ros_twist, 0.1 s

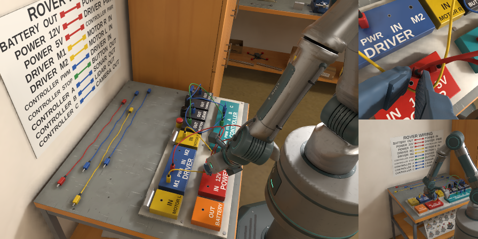R 391 143 71, 31 -39 -87, -73 -68 5, 11. Base. Camera 391 710 726, 16 -75 -65, -97 -25 5

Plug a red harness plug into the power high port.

twist: {linear: {x: 0.000, y: 0.000, z: 0.000}, angular: {x: 0.00, y: 0.00, z: 0.00}}
gripper: {position: 0.000}
cmd_vel: {linear: {x: 0.000, y: 0.000}, angular: {z: 0.00}}
